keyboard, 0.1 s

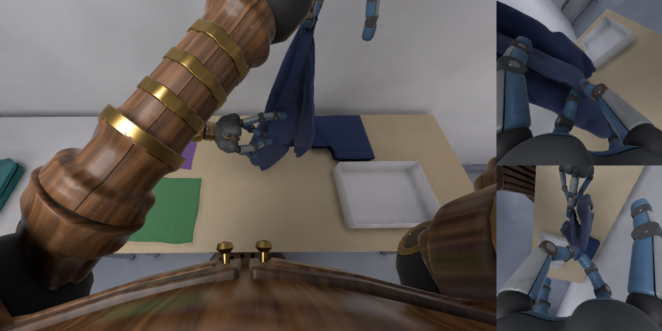R 130 224 461, 0 100 0, 44 0 90, 0, tips 0 -11 173, 122 0 175, 1 9 172, -116 0 177. L 61 563 401, 93 34 11, 12 0 -99, 0, tips 0 11 183, 116 0 177, 0 -8 183, -116 0 177. Base. Camera 1703, 0 89 47, 100 0 0

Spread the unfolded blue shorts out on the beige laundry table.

R> d3 r1 q1 L> a4 r3 j1
